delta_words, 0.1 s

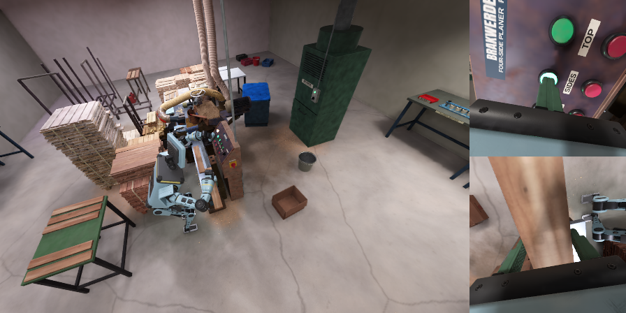R -345 1481 1044, 0 100 -1, -95 0 -31, 76. L -313 1405 1692, 73 64 24, -60 77 -21, 0. Base. Camera 1660, -6 71 70, 100 8 0

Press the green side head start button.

R right 1 away 1 tipaway 0 close 10 L left 7 up 5 near 3 tipaway 0 open 1 B500500500
